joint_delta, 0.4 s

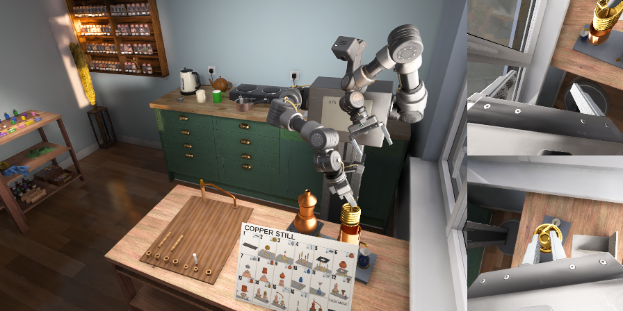R joints 102 -3 -103 65 -57 36 -124, 553 109 321, -20 46 -86, 92 39 -1, 21. L joints 148 -7 -105 138 -70 40 -140, 323 150 437, 22 55 -80, 9 -83 -55, 110. Torso joints 814. Base. Camera 1531 161 1079, -76 -42 -51, -44 89 -7

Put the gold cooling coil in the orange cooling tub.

R481478479479516499478479 L500501500501500500501500 B500500500
